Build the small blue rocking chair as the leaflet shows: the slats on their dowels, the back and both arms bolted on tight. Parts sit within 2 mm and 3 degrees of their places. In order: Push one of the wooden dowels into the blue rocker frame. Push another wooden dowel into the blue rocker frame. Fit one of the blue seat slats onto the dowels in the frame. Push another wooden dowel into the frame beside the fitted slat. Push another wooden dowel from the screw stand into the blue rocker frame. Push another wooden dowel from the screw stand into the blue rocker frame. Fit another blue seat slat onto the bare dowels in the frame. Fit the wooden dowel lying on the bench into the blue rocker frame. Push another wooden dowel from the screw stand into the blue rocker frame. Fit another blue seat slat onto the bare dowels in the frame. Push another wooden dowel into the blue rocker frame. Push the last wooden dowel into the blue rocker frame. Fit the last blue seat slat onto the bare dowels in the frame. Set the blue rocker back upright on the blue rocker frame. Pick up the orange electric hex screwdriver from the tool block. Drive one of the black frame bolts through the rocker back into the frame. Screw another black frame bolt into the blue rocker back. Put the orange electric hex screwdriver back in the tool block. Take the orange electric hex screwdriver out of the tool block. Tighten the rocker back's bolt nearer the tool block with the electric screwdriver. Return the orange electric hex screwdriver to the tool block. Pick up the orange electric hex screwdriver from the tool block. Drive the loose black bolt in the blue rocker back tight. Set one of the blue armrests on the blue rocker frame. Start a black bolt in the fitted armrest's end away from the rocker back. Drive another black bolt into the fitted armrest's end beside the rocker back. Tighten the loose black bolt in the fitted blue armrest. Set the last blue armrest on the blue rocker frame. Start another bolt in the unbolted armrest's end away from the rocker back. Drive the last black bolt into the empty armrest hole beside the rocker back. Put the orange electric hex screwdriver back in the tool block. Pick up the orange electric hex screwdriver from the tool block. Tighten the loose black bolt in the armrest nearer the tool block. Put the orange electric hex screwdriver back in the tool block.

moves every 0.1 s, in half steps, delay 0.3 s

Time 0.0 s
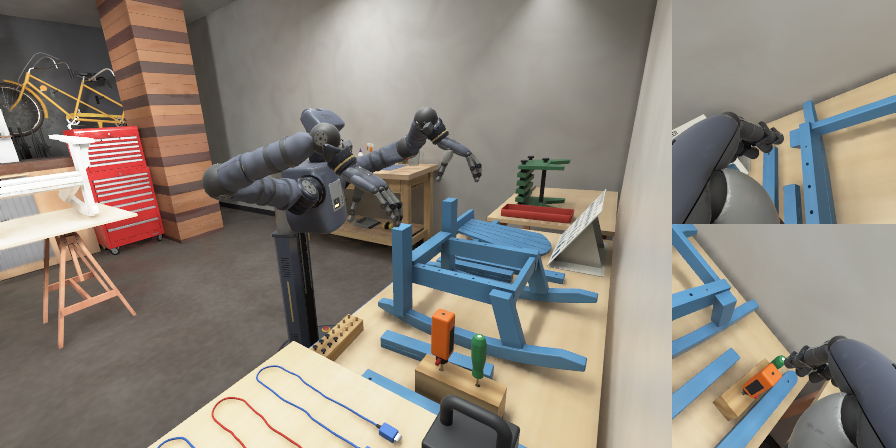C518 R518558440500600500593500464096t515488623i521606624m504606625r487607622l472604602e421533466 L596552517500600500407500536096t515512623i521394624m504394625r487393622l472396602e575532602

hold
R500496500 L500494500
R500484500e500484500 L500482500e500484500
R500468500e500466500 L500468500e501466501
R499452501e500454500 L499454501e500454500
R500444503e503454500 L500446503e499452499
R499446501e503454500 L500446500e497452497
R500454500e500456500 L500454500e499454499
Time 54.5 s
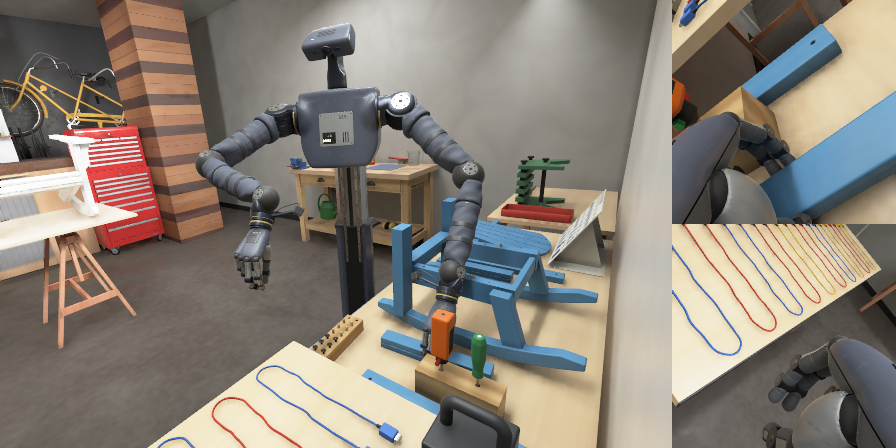C518 R444596441500600500470500405016t515531624i524562625m507563625r490540566l478540559e396527521 L555656441499600497558503581041t515482624i524426626m506426625r490460559l479460554e600548504

L479398484501494501500r500499499l500499498e541448493
L479396482500494500500
L477398483501494499500
L479396482r499499499
L480396483503496500500
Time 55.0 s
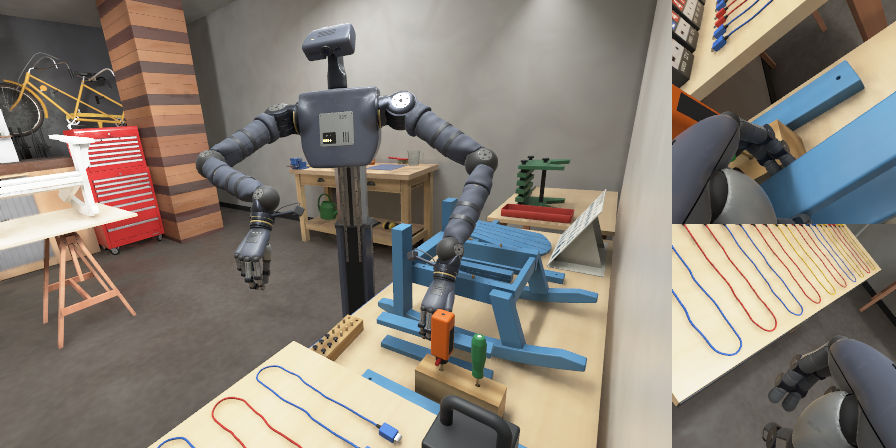C518 R444596442500600500470500405016t515531624i524562625m507563625r490540566l478540559e396527521 L552634438499600497555503583041t515482624i524426626m506426626r490459557l478459551e611537504

L480398483503494500500
L477398483501494499500
L473398479501494499500
L463416469501494499500
L446444455501494501500e462492456
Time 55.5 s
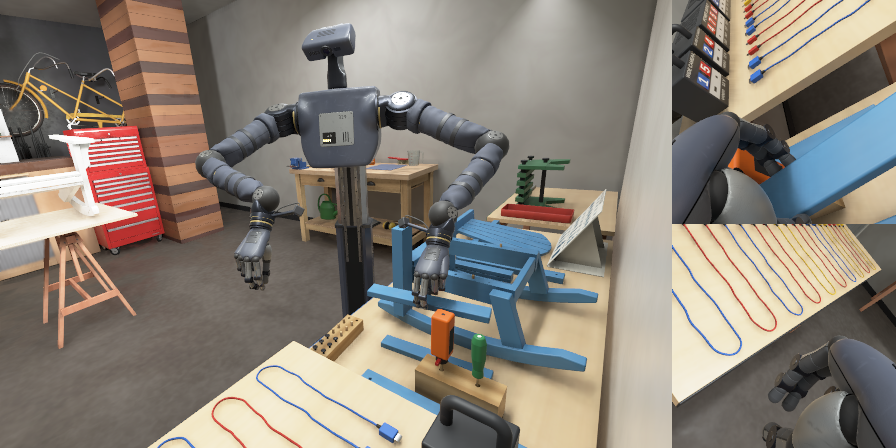C518 R444596442500600500470500405016t515531624i524562625m507563625r490540566l478540559e396527521 L546606434500600499551501586041t515482624i524426626m506426626r490458556l478459551e616525501

L439472451501496501500
L448490456501496499500
L467498473
L486498489
hold
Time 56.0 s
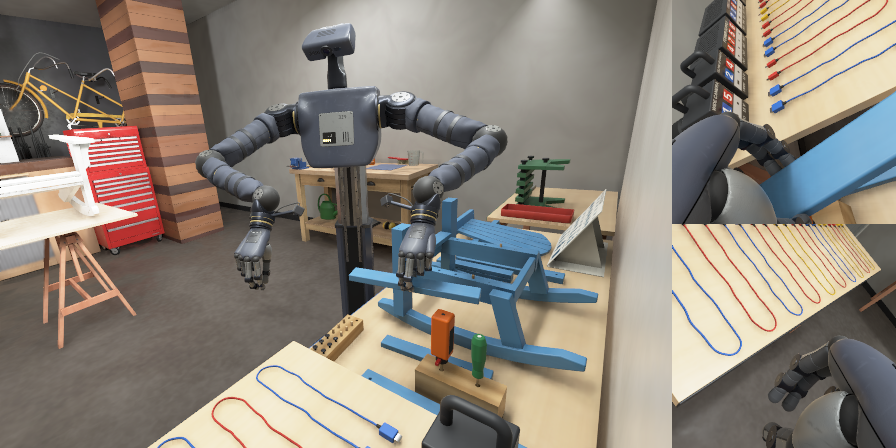C518 R444596441500600500470500405016t515531624i524562625m507563625r490540566l478540559e396527521 L534594423500600500547500588041t515482624i524426626m506426626r490458556l478459551e607524492

hold
hold
L500500500
hold
B500500504
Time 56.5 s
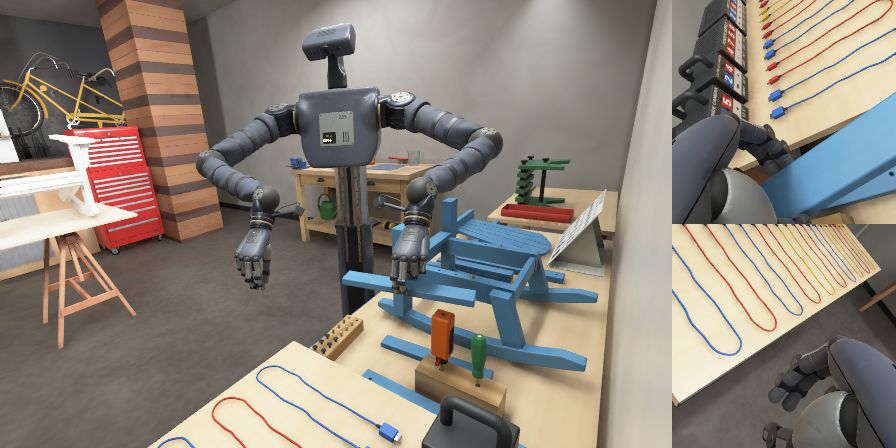C518 R444596442500600500470500405016t515531624i524562625m507563625r490540566l478540559e396527521 L532593422500600500547500589041t515482624i524426626m506426626r490458556l478459551e605524491

B500500512
B500500523
L504498501 B500500532
R504500499 B500500541
B500500548
